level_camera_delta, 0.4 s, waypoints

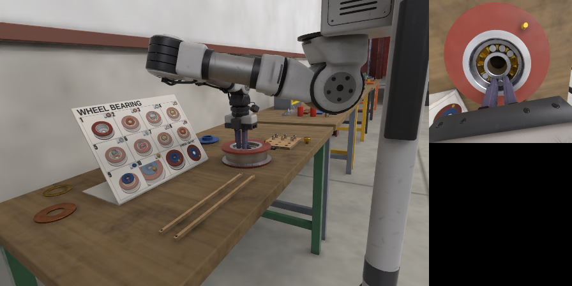R 83 261 907, 0 100 1, 83 1 -56, 13. Base. Camera 324, -2 25 97, 100 7 0

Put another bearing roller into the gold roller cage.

R500503500500500500515 B500500500
